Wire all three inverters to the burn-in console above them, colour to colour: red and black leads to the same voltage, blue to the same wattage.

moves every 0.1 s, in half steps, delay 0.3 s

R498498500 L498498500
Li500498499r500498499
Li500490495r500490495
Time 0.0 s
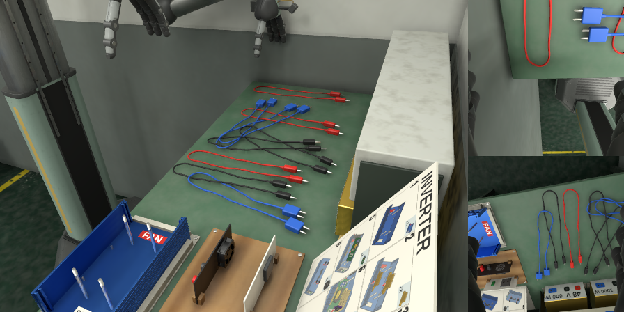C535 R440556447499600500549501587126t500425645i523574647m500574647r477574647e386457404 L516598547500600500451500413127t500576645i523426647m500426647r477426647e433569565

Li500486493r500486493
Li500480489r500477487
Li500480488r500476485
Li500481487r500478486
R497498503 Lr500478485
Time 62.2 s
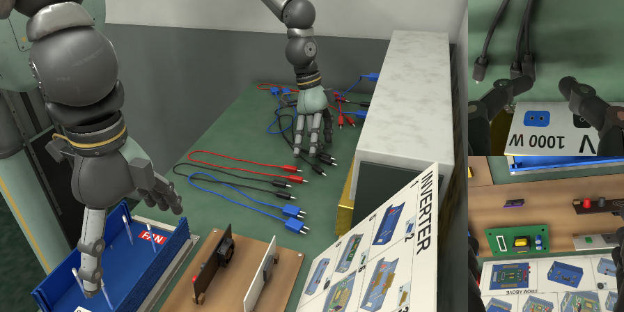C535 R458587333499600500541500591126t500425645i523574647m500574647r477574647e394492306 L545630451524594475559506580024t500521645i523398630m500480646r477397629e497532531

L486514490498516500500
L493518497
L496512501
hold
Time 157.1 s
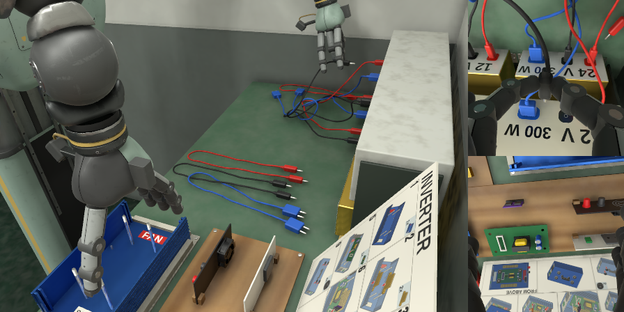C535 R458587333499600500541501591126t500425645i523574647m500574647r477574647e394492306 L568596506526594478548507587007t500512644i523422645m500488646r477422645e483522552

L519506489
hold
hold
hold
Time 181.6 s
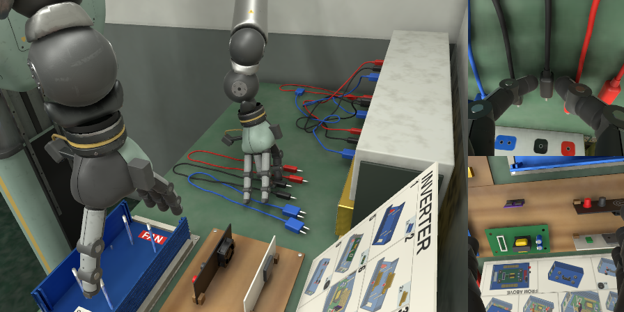C535 R457587333499600500541500591126t500425645i523574647m500574647r477574647e394492306 L511635421528594479547506588013t500517645i523401633m500486647r477402633e506527499

Lt500475486i500501500m500537476r500500499
Lt500466478i500504503m500546463r500503502
L498500500t500470481i500505504m500543467r500505503
Lt500475486i500505504m500538475r500505504
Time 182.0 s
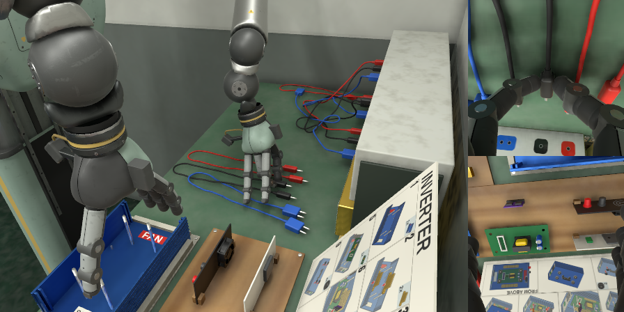C535 R457587333499600500541500591126t500425645i523574647m500574647r477574647e394492306 L511635421528594479547506588008t500514645i523403634m500489646r477403634e506527499

Lt500481491i500505504m500531482r500505503
Lt500486494m500525488r500502501
Li500502501
Lr500502501
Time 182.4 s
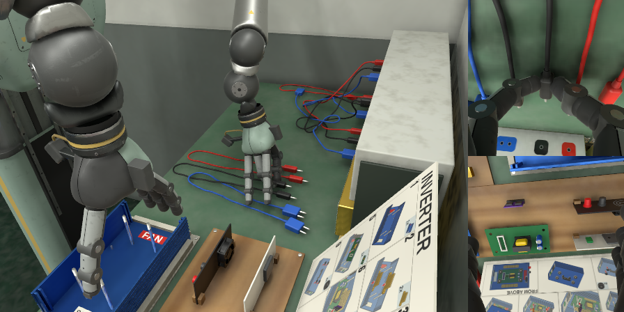C535 R457587333499600500541500591126t500425645i523574647m500574647r477574647e393492306 L511635421528594479547506588007t500513644i523410639m500488646r477412641e506527499

L500496502
L498484502m500525487r500503502
L500472500
L513464494
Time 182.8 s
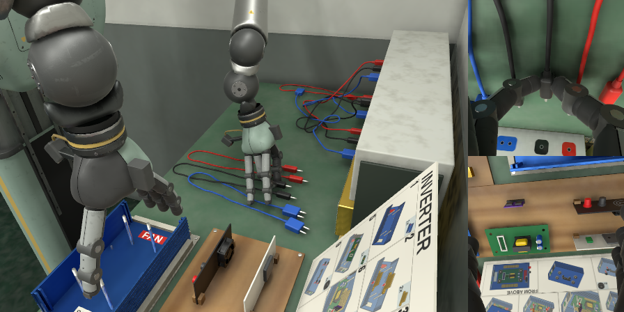C535 R457587333499600500541500591126t500425645i523574647m500574647r477574647e393492306 L511635421527594479547506588008t500514644i523416643m500488646r477414642e506527499

L532464485i500495497r500500499
L553476474500502500500
L566492466e504494473
L568500466r500504502e503498467
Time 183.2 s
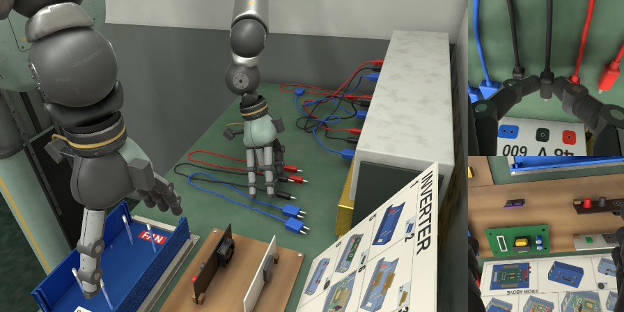C535 R457587333499600500541500591126t500425645i523574647m500574647r477574647e394492306 L515629419528594479547506588008t500514644i523416643m500488646r477417643e506524499

L559502471500502500500r500506503e502502469
L544506480e501508476
L531506488e501506482
L513504494
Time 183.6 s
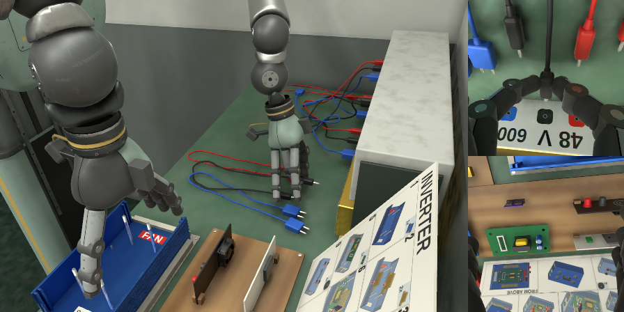C535 R458587333499600500541500591126t500425645i523574647m500574647r477574647e394491306 L529628412527594479548506588008t500514644i523412640m500488646r477419644e507523493

L504500499498500498500
hold
hold
L504498499500498500500
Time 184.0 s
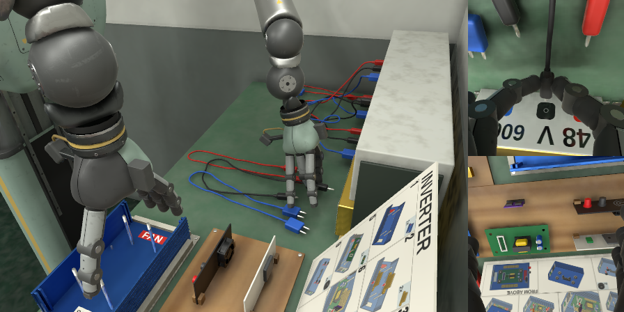C535 R457587333499600500541500591126t500425645i523574647m500574647r477574647e393492306 L533629410527594478548507587008t500514644i523411640m500488646r477422645e507524491

L512500496
L515500494500498500500
L515500494
L511498494
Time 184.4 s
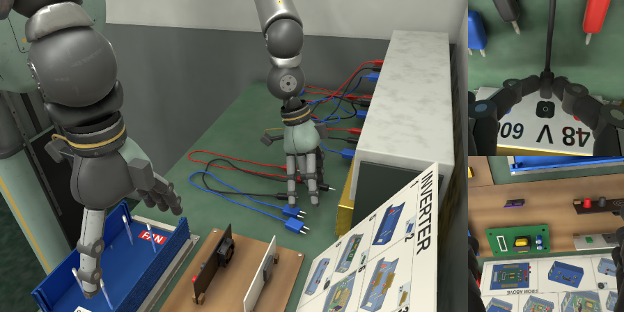C535 R457587333499600500541500591126t500425645i523574647m500574647r477574647e393492306 L534630410527594478547507588008t500514644i523411640m500488646r477422645e507524490

L512498496
L510498497
L508498499
L506498499
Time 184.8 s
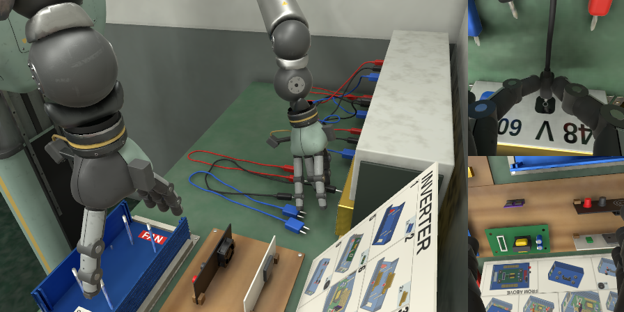C535 R457587333499600500541500591126t500425645i523574647m500574647r477574647e393492306 L538630408527594478547507588008t500514644i523411640m500488646r477422645e507525488

L504498499
hold
L502498500t500482492m500530483
Lt500478489m500534478
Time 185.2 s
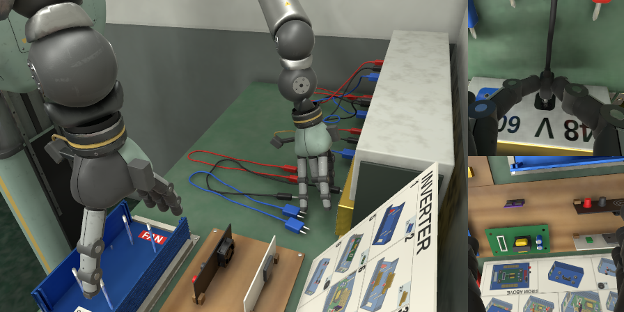C535 R457587333499600500541500591126t500425645i523574647m500574647r477574647e393492306 L539630407527594478547507588008t500514644i523411640m500488646r477422645e506525488

Lt500475487m500538474
L502500502t500471483m500543468
L510500499t500468480m500546463
L518500495
L523500491t500469481
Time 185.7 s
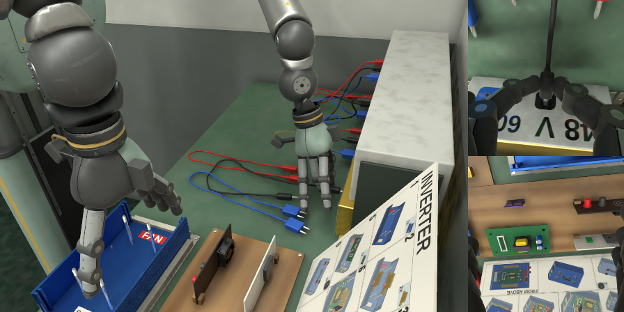C535 R457587333499600500541500591126t500425645i523574647m500574647r477574647e393492306 L539630407527594478547507588008t500514644i523411640m500489646r477422645e506525487

L527500490
hold
L523496493t500469481m500546465
L520502495500498498500
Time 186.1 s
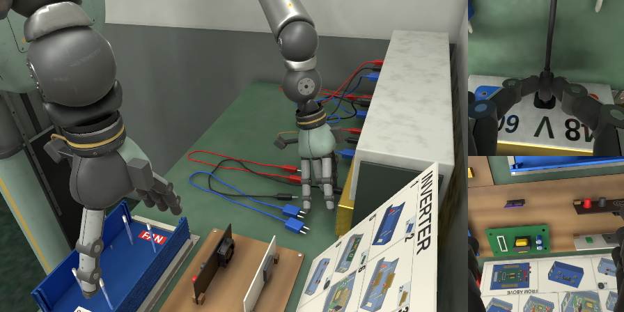C535 R457587333499600500541500591126t500425645i523574647m500574647r477574647e393492306 L541630407526594479547507588007t500513643i523411640m500488646r477422645e506526485

hold
L514500498
L504500501
L493500507
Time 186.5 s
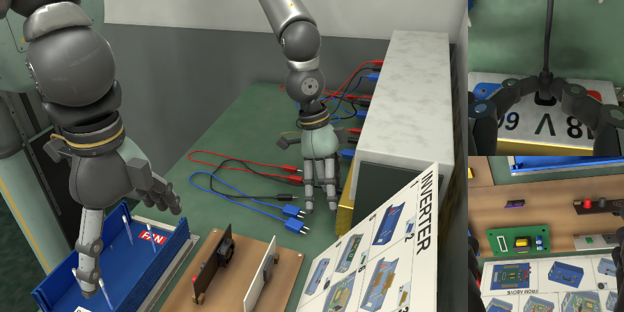C535 R457587333499600500541500591126t500425645i523574647m500574647r477574647e394492306 L542630406526594479547507588007t500512643i523411640m500488646r477422645e506526485

L493500507
L493500505
hold
L495498505
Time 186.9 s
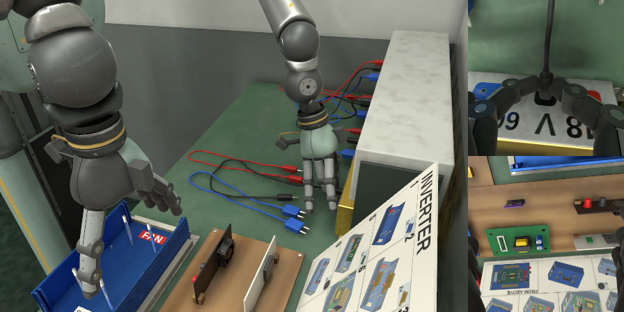C535 R458587332499600500541500591126t500425645i523574647m500574647r477574647e394492306 L541630406528594478547507588007t500512643i523411640m500488646r477422645e506526486

L496498503500500500500
hold
L496498503
hold
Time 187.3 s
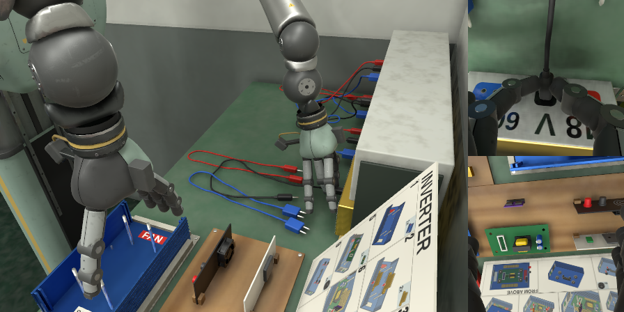C535 R457587332499600500541500591126t500425645i523574647m500574647r477574647e393492306 L541630406528594478547507588007t500512643i523411640m500488646r477422645e506526486

L498498502
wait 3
Lt500471482m500545466
L497498505t500485493m500525487
L495498505t500501500m500501500
L493500505m500500501
Lm500500499
L495500505t500500499m500500499
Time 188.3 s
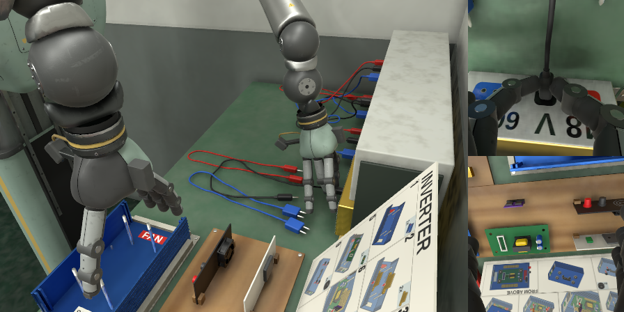C535 R457587333499600500541500591126t500425645i523574647m500574647r477574647e393492306 L541630406528594478547507588008t500513643i523411640m500488646r477422645e506526486

Lt500501500m500500499
Lt500505500i500498499m500496499r500497499
Lt500507501i500494495m500495500r500487493
Li500495496m500495500r500484490
